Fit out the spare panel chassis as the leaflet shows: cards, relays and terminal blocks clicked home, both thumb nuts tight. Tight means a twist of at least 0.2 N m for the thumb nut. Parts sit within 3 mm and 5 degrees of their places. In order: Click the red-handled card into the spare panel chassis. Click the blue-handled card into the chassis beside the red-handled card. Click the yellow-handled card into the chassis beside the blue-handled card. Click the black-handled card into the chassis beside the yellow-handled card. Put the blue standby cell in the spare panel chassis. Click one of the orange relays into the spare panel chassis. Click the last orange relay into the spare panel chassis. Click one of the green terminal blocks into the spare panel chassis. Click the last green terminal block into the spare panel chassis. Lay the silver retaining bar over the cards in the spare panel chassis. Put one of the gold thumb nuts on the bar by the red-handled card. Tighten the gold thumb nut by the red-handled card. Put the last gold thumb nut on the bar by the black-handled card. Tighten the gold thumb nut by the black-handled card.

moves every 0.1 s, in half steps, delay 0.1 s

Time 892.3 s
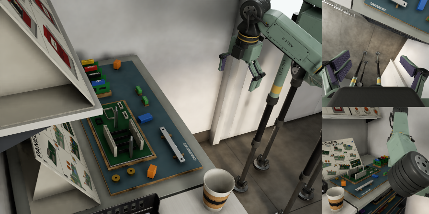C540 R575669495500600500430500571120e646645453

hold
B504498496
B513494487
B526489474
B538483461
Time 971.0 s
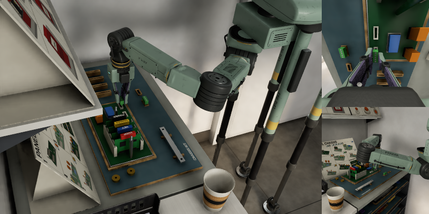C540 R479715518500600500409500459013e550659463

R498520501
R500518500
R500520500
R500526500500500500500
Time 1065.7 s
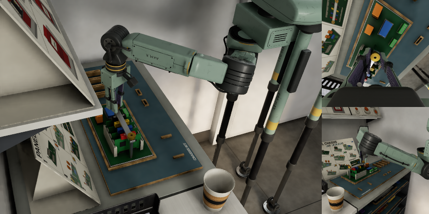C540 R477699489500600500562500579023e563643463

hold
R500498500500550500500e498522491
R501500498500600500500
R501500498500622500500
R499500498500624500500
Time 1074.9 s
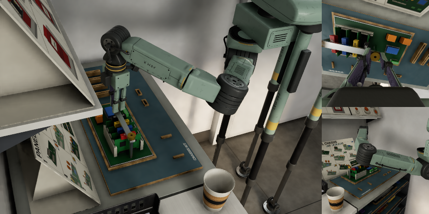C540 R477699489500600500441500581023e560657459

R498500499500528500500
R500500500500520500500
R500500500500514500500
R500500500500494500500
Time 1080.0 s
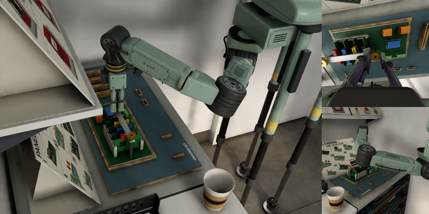C540 R477699489501600500474500596023e559660459

R500500500499508502500
R500500500499508502500
R500500500500510500500
R498500499500514500500
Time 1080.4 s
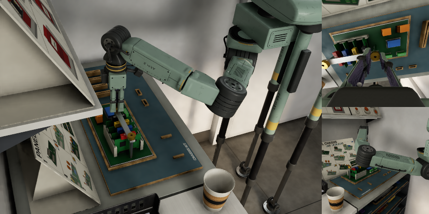C540 R477699489500600500478500598023e559660458

R500500500500520500500
R500500500500522500500
R500500500500522500500
R500500500500522500500
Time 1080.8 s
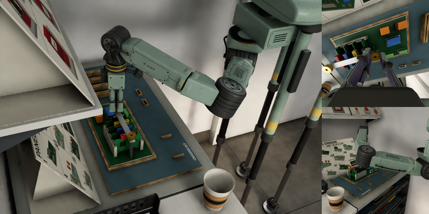C540 R477699489500600500490500599023e559661458

R500500500500520500500
R500500500500514500500
R500500500500494500500
hold
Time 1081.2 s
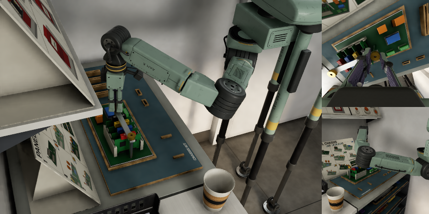C540 R477699489500600500502500600023e559661458

hold
hold
hold
R500500500500500500515
R500500500500500500513
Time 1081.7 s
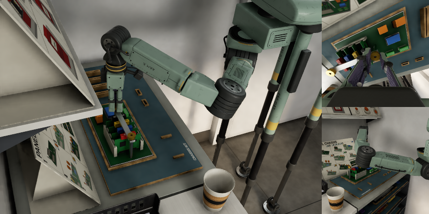C540 R477699489500600500498500600023e559661458

hold
hold
hold
hold
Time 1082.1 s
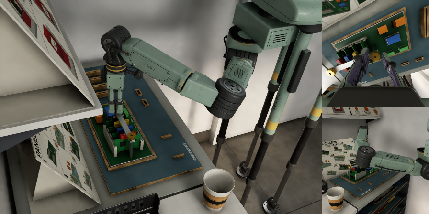C540 R477699489500600500498500600036e559661458

hold
R500484500e503474505
R500466500e506452510
R504450501e508452510
R509446505500500500540e504464509
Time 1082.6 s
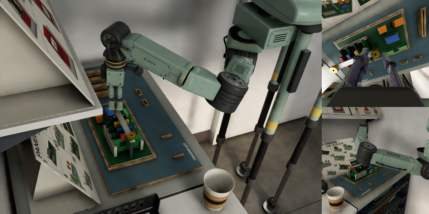C540 R478694489500600500498500600036e560656459

R518442509500500500540
R527444514500500500540
R529458514500500500537
R522474510
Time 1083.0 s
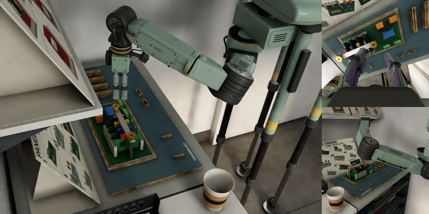C540 R482682491500600500498500600055e562649461

R513488506
hold
hold
hold
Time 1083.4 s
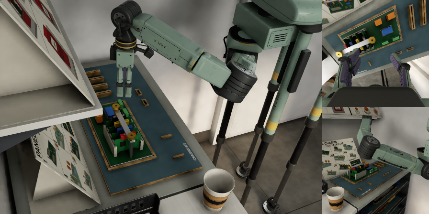C540 R484680492500600500498500600080e564647461

hold
hold
hold
hold
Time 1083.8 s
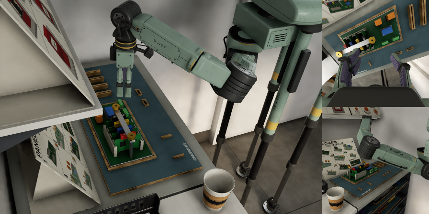C540 R484680492500600500498500600080e564648461

hold
hold
hold
